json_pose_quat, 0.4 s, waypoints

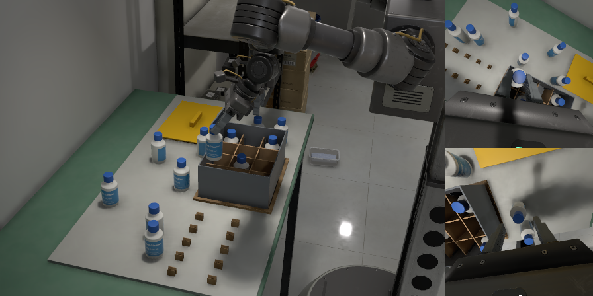R 472 -40 985, 0 0 -100, 2 -100 0, 60. L 520 274 1070, 54 15 -83, 28 -96 0, 26. Base. Camera 140 1561 1824, 23 -82 -52, -96 -28 2
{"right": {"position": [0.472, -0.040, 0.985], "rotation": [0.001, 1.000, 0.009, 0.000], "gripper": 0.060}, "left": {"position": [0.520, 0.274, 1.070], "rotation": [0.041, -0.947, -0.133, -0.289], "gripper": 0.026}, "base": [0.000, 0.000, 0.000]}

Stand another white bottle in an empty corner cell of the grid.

{"right": {"position": [0.472, -0.040, 0.975], "rotation": [0.000, 1.000, 0.008, -0.001], "gripper": 0.050}, "left": {"position": [0.520, 0.274, 1.041], "rotation": [0.041, -0.947, -0.135, -0.289], "gripper": 0.017}}
